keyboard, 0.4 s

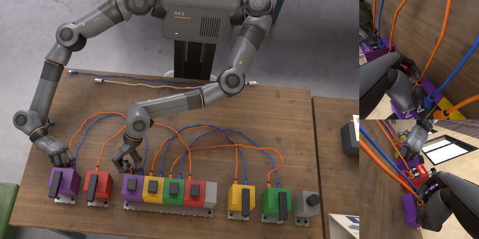R -388 1193 361, 23 67 -71, 80 -54 -25, 0, tips 12 35 106, 25 56 109, 6 45 63, -14 43 56. L -146 1192 342, 30 62 -73, 91 -42 1, 1, tips 15 -33 108, 25 -56 109, 6 -45 63, -14 -43 56. Base. Camera 1234, 2 90 43, 100 -2 0

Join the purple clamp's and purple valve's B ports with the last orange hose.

R> f1 s6 L> d2 f2 s6 x1 index 0 0 1 B 0 0 -0.1
